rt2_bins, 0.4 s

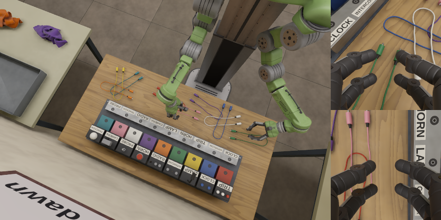R 483 -155 155, 0 26 -97, 100 0 0, 24, tips 18 -20 146, 18 20 147, -18 20 147, -18 -20 147. L 412 296 105, 37 -63 -68, -86 -51 0, 24, tips 18 20 147, 18 -20 147, -18 -20 147, -18 20 147. Base. Camera 750 -108 1237, -23 -10 -97, -40 92 0

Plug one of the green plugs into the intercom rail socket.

0 128 128 128 128 128 128 206 128 128 128 128 128 128 128 128 128 128 128 128 128 93 105 99 111 85 205 128 128 128 128 128 128 128 128 128 128 128 128 128 128 128
